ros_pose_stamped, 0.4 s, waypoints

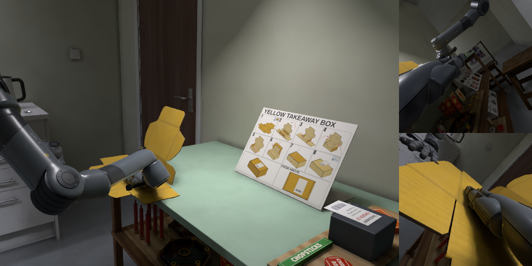R 526 -100 751, 8 36 -93, 17 92 36, 31, tips 58 103 74, 34 145 94, 6 155 97, -22 146 95. L 344 95 716, 14 -57 -81, -19 79 -59, 28, tips 58 -103 74, 33 -143 96, 6 -153 102, -22 -144 96. Base. Camera 55 -1101 1261, 58 78 -23, 80 -60 2
right_pose: {position: {x: 0.5262, y: -0.1000, z: 0.7513}, orientation: {x: 0.092, y: 0.979, z: 0.183, w: 0.021}}
right_gripper: {position: 0.0306}
right_thumb: {thumb_x: 0.0579, thumb_y: 0.1030, thumb_z: 0.0739}
right_index: {index_x: 0.0336, index_y: 0.1448, index_z: 0.0935}
right_middle: {middle_x: 0.0056, middle_y: 0.1555, middle_z: 0.0975}
right_ring: {ring_x: -0.0221, ring_y: 0.1460, ring_z: 0.0946}
left_pose: {position: {x: 0.3436, y: 0.0954, z: 0.7164}, orientation: {x: -0.114, y: 0.944, z: -0.306, w: 0.038}}
left_gripper: {position: 0.0282}
left_thumb: {thumb_x: 0.0580, thumb_y: -0.1030, thumb_z: 0.0743}
left_index: {index_x: 0.0333, index_y: -0.1427, index_z: 0.0963}
left_middle: {middle_x: 0.0056, middle_y: -0.1526, middle_z: 0.1018}
left_ring: {ring_x: -0.0219, ring_y: -0.1441, ring_z: 0.0965}
base: {forward: 0.0000, left: 0.0000, turn_left: 0.000}

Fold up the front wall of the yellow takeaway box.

right_pose: {position: {x: 0.5252, y: -0.1006, z: 0.7455}, orientation: {x: 0.091, y: 0.981, z: 0.169, w: 0.016}}
right_gripper: {position: 0.0155}
right_thumb: {thumb_x: 0.0573, thumb_y: 0.1033, thumb_z: 0.0739}
right_index: {index_x: 0.0326, index_y: 0.1404, index_z: 0.0991}
right_middle: {middle_x: 0.0056, middle_y: 0.1494, middle_z: 0.1046}
right_ring: {ring_x: -0.0221, ring_y: 0.1418, ring_z: 0.0993}
left_pose: {position: {x: 0.3557, y: 0.0756, z: 0.7146}, orientation: {x: -0.114, y: 0.943, z: -0.309, w: 0.040}}
left_gripper: {position: 0.0284}
left_thumb: {thumb_x: 0.0575, thumb_y: -0.1028, thumb_z: 0.0743}
left_index: {index_x: 0.0329, index_y: -0.1424, index_z: 0.0966}
left_middle: {middle_x: 0.0056, middle_y: -0.1521, middle_z: 0.1025}
left_ring: {ring_x: -0.0221, ring_y: -0.1443, ring_z: 0.0969}
